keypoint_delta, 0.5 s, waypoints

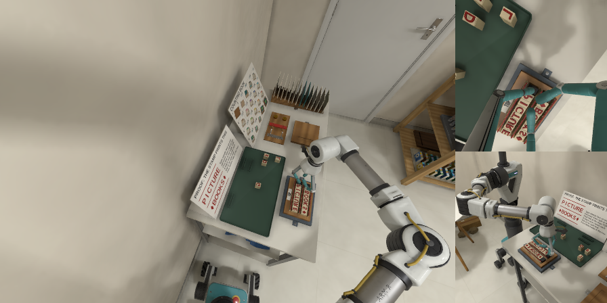R 350 880 398, 0 100 1, 94 0 -33, 9, tips 0 2 199, 13 8 146, -14 8 146. Camera 936, 0 84 55, 100 0 0

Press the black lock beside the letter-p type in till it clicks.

R503410467504500498495500501t500497501i500500500m500500500
